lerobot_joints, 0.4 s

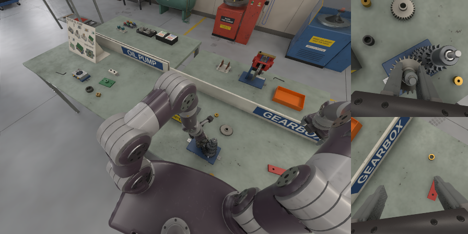R joints 30 17 39 74 -27 30 -128, 482 -488 1111, 23 -39 -89, -87 -49 -1, 94. L joints -26 15 53 101 136 18 17, 380 -22 966, 27 -37 -89, -81 -59 0, 29. Torso joints 819. Base. Camera 9 20 1683, 52 17 -83, 31 -95 0
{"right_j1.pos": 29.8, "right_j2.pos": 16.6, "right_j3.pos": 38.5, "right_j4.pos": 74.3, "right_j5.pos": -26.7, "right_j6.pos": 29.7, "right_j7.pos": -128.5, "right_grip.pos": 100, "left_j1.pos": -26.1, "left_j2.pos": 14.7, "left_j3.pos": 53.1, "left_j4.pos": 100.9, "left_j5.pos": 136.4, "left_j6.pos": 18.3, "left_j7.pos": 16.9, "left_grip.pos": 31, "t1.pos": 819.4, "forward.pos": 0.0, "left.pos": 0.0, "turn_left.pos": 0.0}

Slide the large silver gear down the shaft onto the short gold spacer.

{"right_j1.pos": 29.8, "right_j2.pos": 16.6, "right_j3.pos": 38.5, "right_j4.pos": 74.3, "right_j5.pos": -26.7, "right_j6.pos": 29.7, "right_j7.pos": -128.5, "right_grip.pos": 100, "left_j1.pos": -26.0, "left_j2.pos": 15.3, "left_j3.pos": 52.8, "left_j4.pos": 100.9, "left_j5.pos": 135.6, "left_j6.pos": 18.4, "left_j7.pos": 17.1, "left_grip.pos": 21, "t1.pos": 819.5, "forward.pos": 0.0, "left.pos": 0.0, "turn_left.pos": 0.0}
